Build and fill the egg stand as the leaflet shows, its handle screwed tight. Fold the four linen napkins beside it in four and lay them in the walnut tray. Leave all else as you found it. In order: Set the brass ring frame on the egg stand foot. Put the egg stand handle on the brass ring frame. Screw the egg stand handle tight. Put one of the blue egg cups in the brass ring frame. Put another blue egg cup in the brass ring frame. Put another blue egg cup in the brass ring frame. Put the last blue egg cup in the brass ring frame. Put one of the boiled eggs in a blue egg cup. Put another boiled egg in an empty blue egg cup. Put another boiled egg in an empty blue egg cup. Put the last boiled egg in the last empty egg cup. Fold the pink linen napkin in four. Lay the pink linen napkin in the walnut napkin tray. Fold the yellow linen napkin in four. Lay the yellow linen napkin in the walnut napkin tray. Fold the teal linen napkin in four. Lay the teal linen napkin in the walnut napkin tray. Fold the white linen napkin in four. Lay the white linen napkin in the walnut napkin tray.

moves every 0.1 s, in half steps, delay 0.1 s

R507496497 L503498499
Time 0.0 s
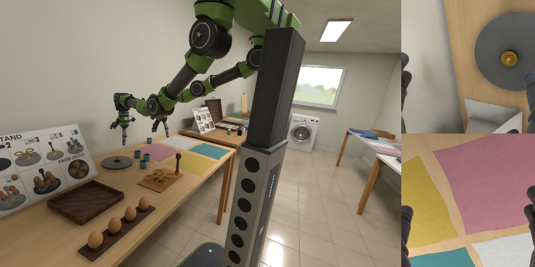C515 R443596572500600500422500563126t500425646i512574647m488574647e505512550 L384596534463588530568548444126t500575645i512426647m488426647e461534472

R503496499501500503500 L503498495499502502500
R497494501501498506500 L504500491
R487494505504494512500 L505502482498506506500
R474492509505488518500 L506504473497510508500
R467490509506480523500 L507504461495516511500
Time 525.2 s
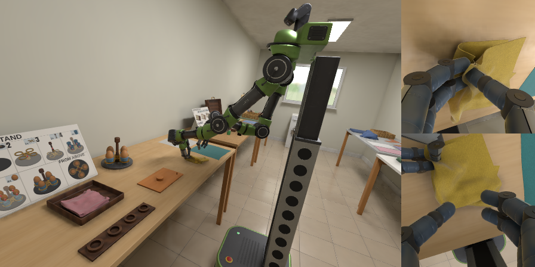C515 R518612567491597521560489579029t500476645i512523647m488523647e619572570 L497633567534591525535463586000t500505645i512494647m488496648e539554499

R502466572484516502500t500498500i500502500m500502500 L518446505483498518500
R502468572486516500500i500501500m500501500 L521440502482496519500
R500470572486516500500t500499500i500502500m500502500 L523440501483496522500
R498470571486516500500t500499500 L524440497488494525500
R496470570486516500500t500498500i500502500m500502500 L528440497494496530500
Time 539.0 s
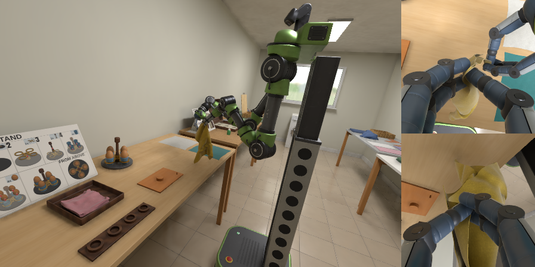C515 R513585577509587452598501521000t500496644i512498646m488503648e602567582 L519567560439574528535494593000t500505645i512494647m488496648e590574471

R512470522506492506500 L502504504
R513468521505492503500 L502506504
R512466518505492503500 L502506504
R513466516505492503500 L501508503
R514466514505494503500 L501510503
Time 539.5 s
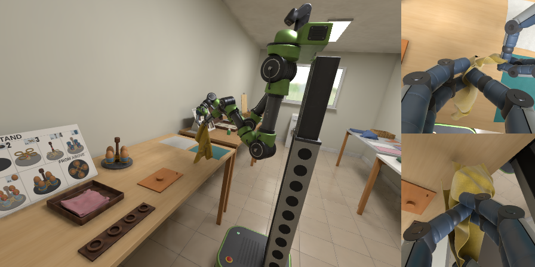C515 R515579582509589456596504526000t500496644i512498646m488503648e601566584 L519568561439574528535494593000t500505645i512494647m488496648e590574471

R515466513505494503500 L501510506
R517466511505494503500 L503510507
R518466510504494505500 L502508508
R517464507505494503500 L503508507
R515462503505494503500 L503506507
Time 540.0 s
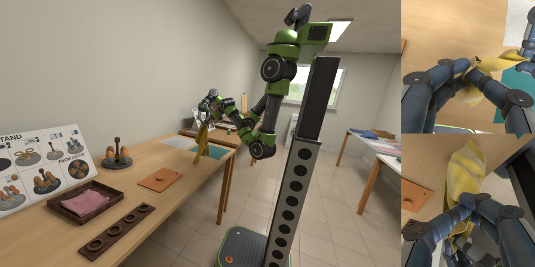C515 R518572585508591459595506531000t500497644i512498646m488503648e600566585 L519571562439574528535494593000t500505645i512494647m488496648e590574470

R513462502505492503500 L504506508
R511462498504492505500 L503504507
R511462495504492505500 L503504507
R509462494505492503500 L504504505
R509462494505492503500
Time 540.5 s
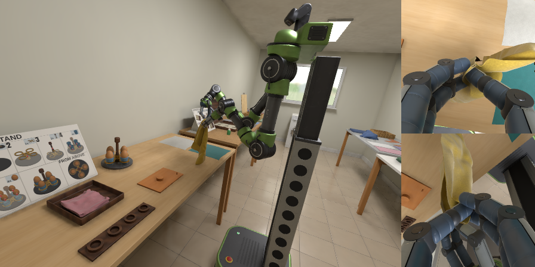C515 R520565585507593463593508536000t500497644i512498646m488503648e598565586 L519572564439574527535494593000t500505645i512494647m488496648e590574471

R509464494505492503500 L503502502
R509468494502492504500 L502502501
R506476494502494504500 Lt500487494i500511495m500513494
R505482496 Lt500485492i500513494m500515492
Lt500483491i500515493m500516491
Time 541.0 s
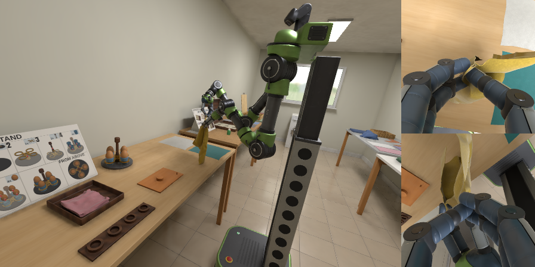C515 R522558584507594466591509541000t500497644i512499646m488502648e595563587 L519572565439574528535494593000t500505645i512494647m488496648e590574471

L501502498t500480489i500516492m500518490
Lt500478488i500518491m500520489
Lt500477486i500520490m500522488
hold
hold
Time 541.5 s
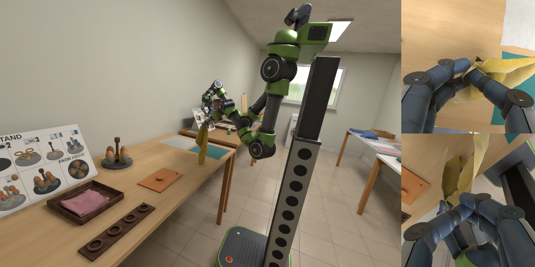C515 R522557584506594466590509542000t500497644i512498646m488502648e595563587 L519573565439574528535494593000t500505645i512494647m488496648e590574471

Lm500521488
hold
hold
hold
hold
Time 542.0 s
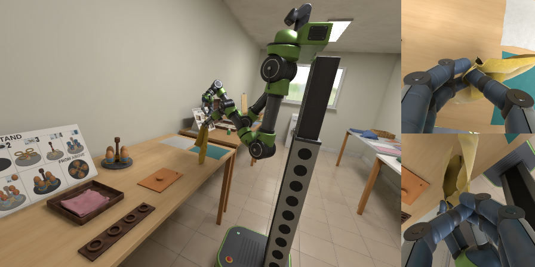C515 R522557584506594466590509542000t500497644i512498646m488502648e595563587 L519573565439574528535494593000t500505645i512494647m488496648e590574471

hold
hold
hold
hold
hold
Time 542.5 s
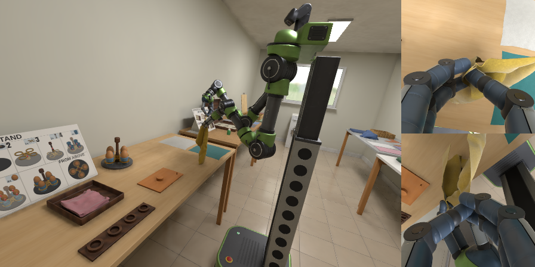C515 R522557584506594466590509542000t500497644i512498646m488502648e595563587 L519573565439574528535494593000t500505645i512494647m488496648e590574471

hold
hold
hold
hold
hold
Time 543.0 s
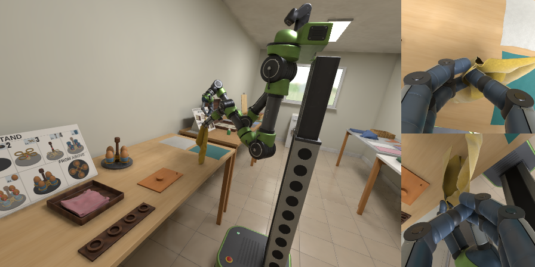C515 R522557584506594466590509542000t500497644i512498646m488502648e595563587 L519573565439574528535494593000t500505645i512494647m488496648e590574471

hold
hold
hold
hold
hold
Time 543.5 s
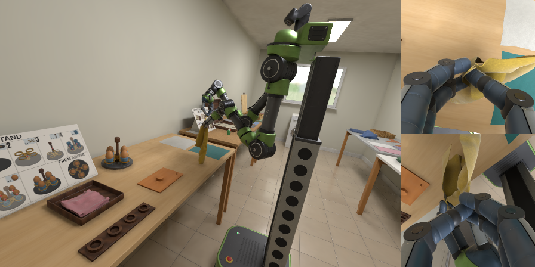C515 R522557584506594466590509542000t500497644i512498646m488502648e595563587 L519573565439574528535494593000t500505645i512494647m488496648e590574471

hold
hold
hold
hold
hold
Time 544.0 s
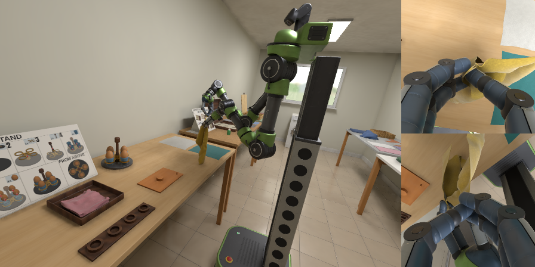C515 R522557584506594466590509542000t500497644i512498646m488502648e595563587 L519573565439574528535494593000t500505645i512494647m488496648e590574471

hold
L503500499
L502498501t500484490i500513492m500514491
Lt500501497i500498497m500497497
L502496501t500516500i500487499m500485499
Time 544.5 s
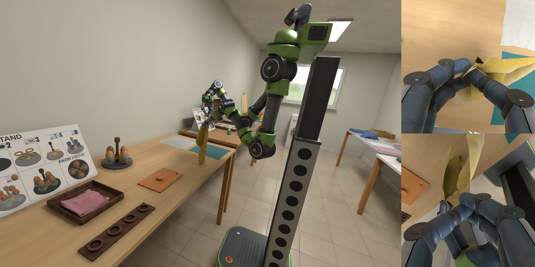C515 R522557584506594466590509542000t500497644i512498646m488502648e595563587 L519572565439574528535494593000t500505645i512494647m488496648e590574471

L504496501t500518502i500483501
R501498498 L506494499t500520503i500483502m500482501
L508492498t500509501i500491501m500490500
L511488495t500503500m500495500
L514484490
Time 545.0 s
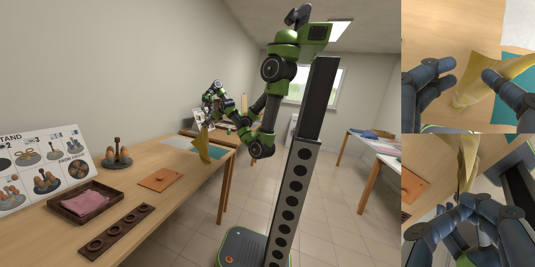C515 R522557584506594466590509542000t500497644i512498646m488502648e595563587 L520572566439574528535494593030t500525646i512477647m488478647e590574472

L514480486t500499500
L512482482501500498500
L507484478502498494500
L503484471505498486500
L499482458507496478500
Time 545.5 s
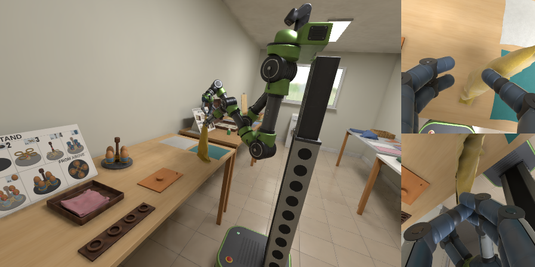C515 R522557584506594466590509542000t500497644i512498646m488502648e595563587 L522569563440575528535493593030t500524646i512477647m488477646e590574470

L493484449512494472500
L488490446512492467500t500501500m500499500
L484498453509490465500
L480504462505486465500
L476512472503484463500
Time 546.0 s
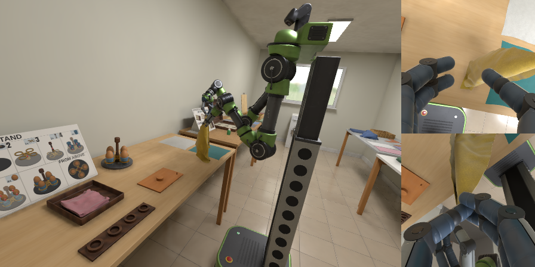C515 R522557584506594466590509542000t500497644i512498646m488502648e595563587 L520566554455584531528480594031t500525646i512477647m488476646e590574470

L473520475501482462500t500501500i500499500m500499500
L471526475501482462500
L468532476500482464500t500501500i500498500m500499500
L467536478502482465500i500499500
L467540480502482465500t500501500i500499500m500499500
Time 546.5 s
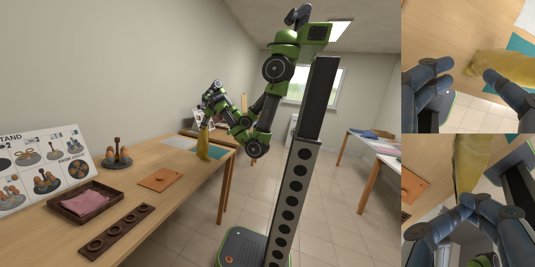C515 R522557584506594466590509542000t500497644i512498646m488502648e595563587 L515571548475593528510474596033t500526646i512476647m488475647e584574475

L470540487502482465500
L472540491502482465500t500501500i500499500m500499500
L475540498502482465500
L478542500499482466500
L481546507496482466500
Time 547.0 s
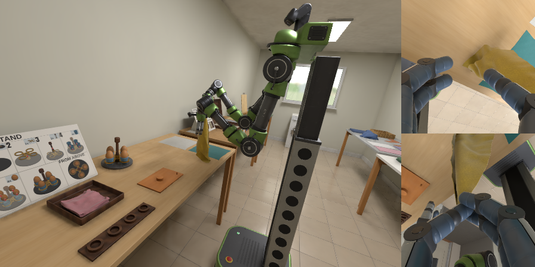C515 R522557584506594466590509542000t500497644i512498646m488502648e595563587 L508580546497596527490473596035t500527646i512474647m488474647e578573477

L484550513494480467500
L487554520494480467500
L489554524491480467500
L492554526492482468500
L495552528491482470500
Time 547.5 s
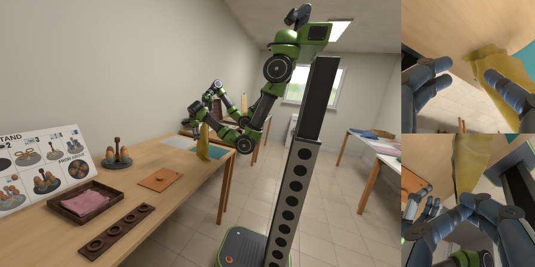C515 R522557584506594466590509542000t500497644i512498646m488502648e595563587 L505591548518595524471482594036t500527646i512474647m488474647e572572481

L497550529493484474500
L500546532494484477500
L502536526495488482500
L502524518496492488500
L503512509
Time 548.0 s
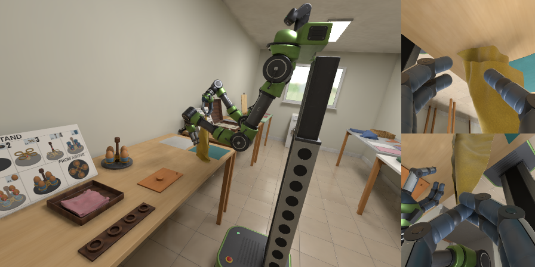C515 R522557584506594466590509542000t500497644i512498646m488502648e595563587 L505601555534592522458495590036t500527646i512474647m488474647e566570484

hold
L502500501
hold
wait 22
L498498499
L495498497500502500500
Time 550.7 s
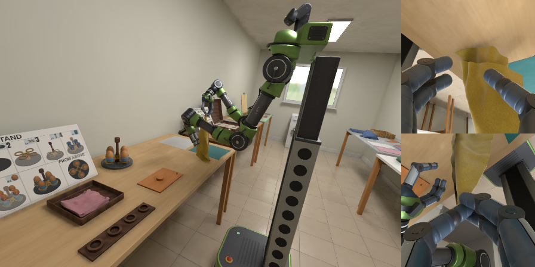C515 R522557584506594466590509542000t500497644i512498646m488502648e595563587 L505603556536591521456496590036t500527646i512474647m488474647e566570485

L486498495500508500500
L480498494500512500500
L472500495500518500500
R501496498 L467500495498520499500
R502494497501498503500 L465500498497524501500
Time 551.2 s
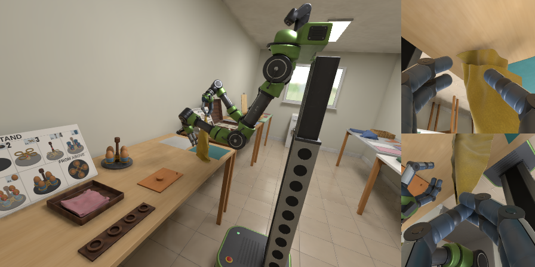C515 R522557584506594466590509542000t500497644i512498646m488502648e595563587 L501603555537591519462497592036t500527646i512474647m488474647e562568487

R502492494499496504500 L464500500497526501500
R503490492500496507500 L467500502499528502500
R502486489500496507500 L472500503499528502500
R503484488499496509500 L476500503499528502500
R503482485501494510500 L481500507499528502500
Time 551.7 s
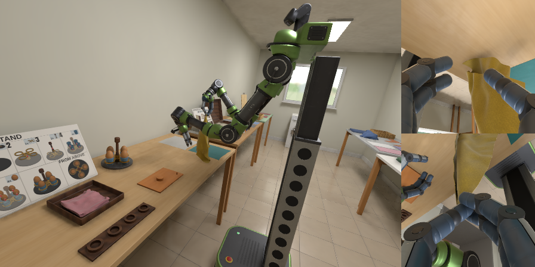C515 R522555583504594466589512543000t500497644i512498646m488502648e595563587 L494604556540591510480498598036t500527646i512474647m488474647e551563492

R502484482499492512500 L486500510497528501500
R500486478499492512500 L489502512497528501500
R500488478499492512500 L493502514499528502500
R501490477501492513500 L497504515500528500500
R502494479503492514500 L499504519500528500500
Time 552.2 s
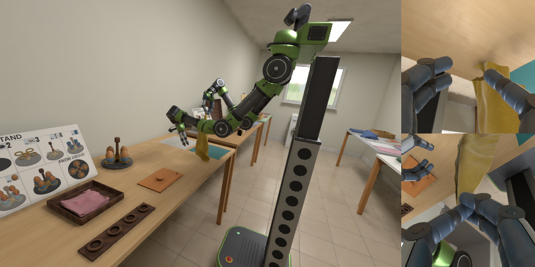C515 R521552579498594466586519548000t500497644i512498646m488502648e596564586 L490604557541591500500499600036t500527646i512474647m488474647e543557497

R502494479504490515500 L501504520500528500500
R501496481505490513500 L504504519499526502500
R501496481505490513500 L505502518499522502500
R502498479505490513500 L504502515499516502500
R501496477505490513500 L503502509500510500500
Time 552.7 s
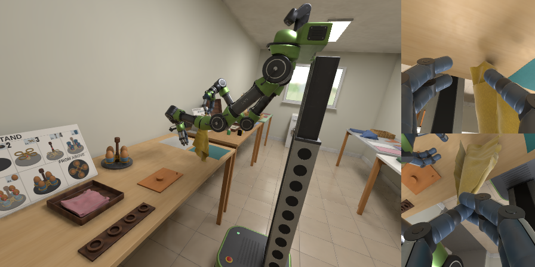C515 R521551575491595469580525554000t500497644i512498646m488502648e597565584 L490605561540591492520500598036t500527646i512474647m488474647e538552503

R501496477505490513500
R500496476507490514500 L502498501500502500500
R500498476507490514500 L503498499
R501498474507490514500
R501498474505490513500
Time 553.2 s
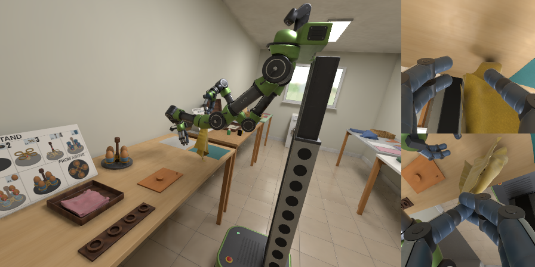C515 R520551571484595473573530561000t500497644i512498646m488502648e600566581 L490606563539591490525500597036t500527646i512474647m488474647e537550505

R501498474505490513500
R501498474505490513500
R501498474505490513500
R501498474507492512500
R500498476505492511500
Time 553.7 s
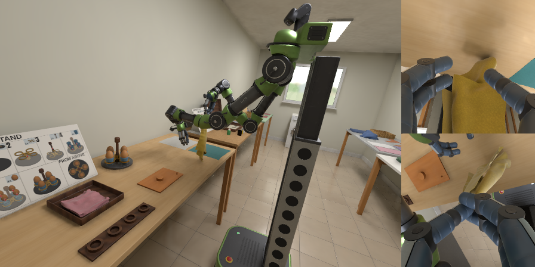C515 R520551566476594476565534568000t500498644i512498646m488502648e602567578 L490606563539591490525500597036t500527646i512474647m488474647e537550505

R498498477505494511500
R499500480503494509500
R501500484503494507500
R502500487503496507500
R501498491
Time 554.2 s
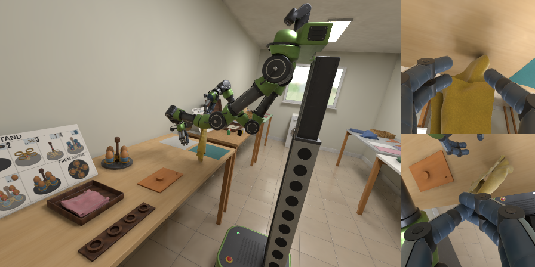C515 R519551561471593478559536572000t500498644i512498646m488502648e604568576 L490606563539591490525500597036t500527646i512474647m488474647e537550505

R502498494501498503500
R502498497
hold
hold
hold
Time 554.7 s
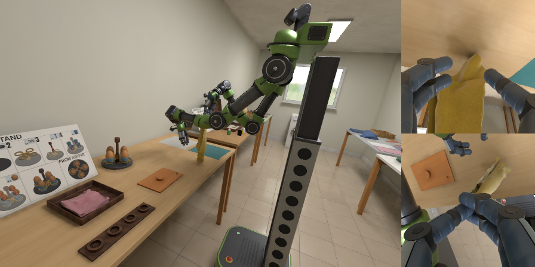C515 R519551560470593478557536573000t500498644i512498646m488502648e604568576 L490606563539591490525500597036t500527646i512474647m488474647e537550505

hold
hold
hold
hold
hold
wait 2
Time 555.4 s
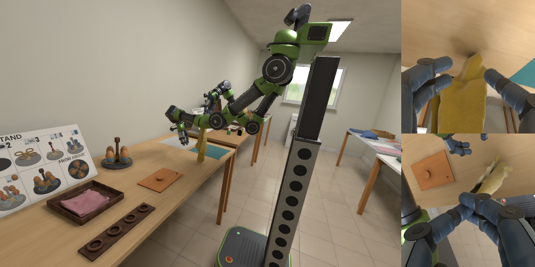C515 R519551560470593478557536573000t500498644i512498646m488502648e604568576 L490606563539591490525500597036t500527646i512474647m488474647e537550505

hold
hold
hold
hold
hold
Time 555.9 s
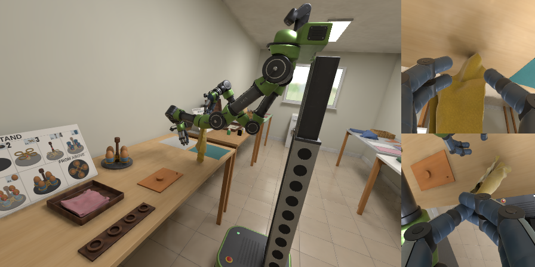C515 R519551560470593478557536573000t500498644i512498646m488502648e604568576 L490606563539591490525500597036t500527646i512474647m488474647e537550505

hold
hold
hold
hold
hold
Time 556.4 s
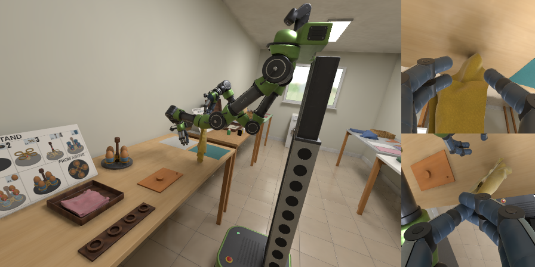C515 R519551560470593478557536573000t500498644i512498646m488502648e604568576 L490606563539591490525500597036t500527646i512474647m488474647e537550505

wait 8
L504500501500502500500
L505502503500504500500
L509504508500508500500
L513506513501510503500
L518508517501514503500
L521510519501516503500
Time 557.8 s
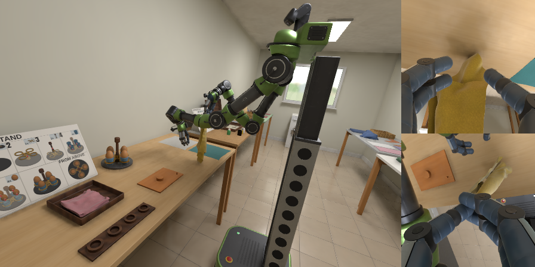C515 R519551560470593478557536573000t500498644i512498646m488502648e604568576 L492607564539592488529500596036t500527646i512474647m488474647e537549506

L523512520501520503500
L524512521501522506500
L525512520501524506500
L528510516501524506500
L529506515502526504500
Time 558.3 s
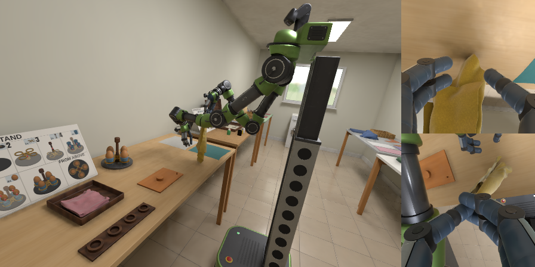C515 R519551560470593478557536573000t500498644i512498646m488502648e604568576 L496610569534593483543501590036t500527646i512474647m488474647e538548509

L529504510502526504500
L532504507501526506500
L534502503501526506500
L533500501503526507500
L536500497503526507500
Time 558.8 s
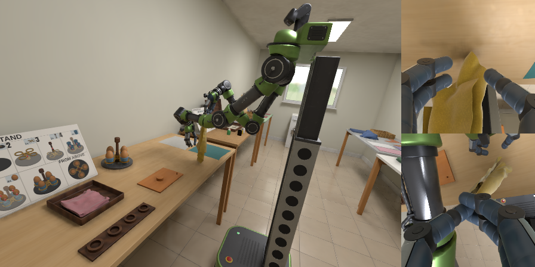C515 R519551560470593478557536573000t500498644i512498646m488502648e604568576 L502611570527594478559502580036t500527646i512474647m488474647e542549512

L533500494501522506500
L531498490502518504500
L525498481
L518498473
L508500470
